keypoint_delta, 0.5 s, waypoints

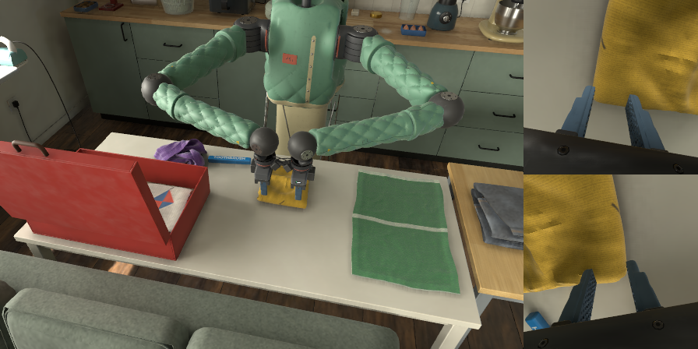R 18 871 994, 3 99 13, -20 14 -97, 37. L 132 871 970, 3 99 13, 21 -13 97, 38. Base. Camera 1739, 0 64 77, 100 -1 0

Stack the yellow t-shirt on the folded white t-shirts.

R499519494500499501500499501 L499518493499500501499501501 B500500500
